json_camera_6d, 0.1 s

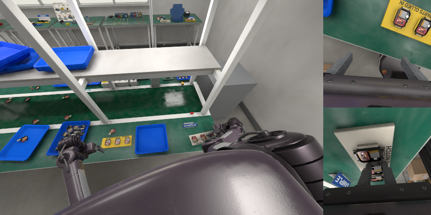R 361 227 824, -55 58 60, 20 79 -58, 24. L -430 295 673, 0 59 81, 94 -28 21, 110. Base. Camera 825, 0 -59 -81
{"right": {"position": [0.361, 0.227, 0.824], "rotation": [0.810, 0.202, 0.550, 0.196, 0.791, -0.579], "gripper": 0.024}, "left": {"position": [-0.430, 0.295, 0.673], "rotation": [-0.349, -0.757, 0.552, 0.937, -0.282, 0.207], "gripper": 0.110}, "base": [0.000, 0.000, 0.000]}

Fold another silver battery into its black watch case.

{"right": {"position": [0.361, 0.227, 0.824], "rotation": [0.811, 0.200, 0.549, 0.196, 0.792, -0.578], "gripper": 0.015}, "left": {"position": [-0.430, 0.295, 0.673], "rotation": [-0.350, -0.757, 0.552, 0.937, -0.282, 0.206], "gripper": 0.110}, "base": [0.000, 0.000, 0.000]}
